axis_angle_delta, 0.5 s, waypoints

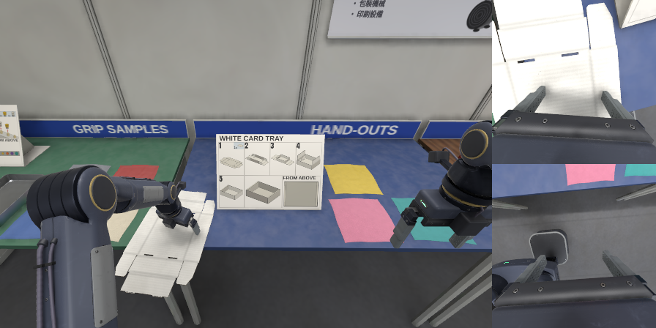R 330 -360 1113, 0 0 -100, 0 -100 0, 110. L 591 232 817, 21 -8 -97, -35 -94 0, 110. Base. Camera 59 -1 1510, 80 0 -61, 0 -100 0

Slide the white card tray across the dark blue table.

right position: 0.3 1.3 -0.8; rotation: 0.97 -0.08 -0.21 2.3; gripper: 10.7
left position: -0.4 0.1 0.4; rotation: 0.09 0.97 0.23 0.8; gripper: 11.0
base: 0.0 0.0 0.0
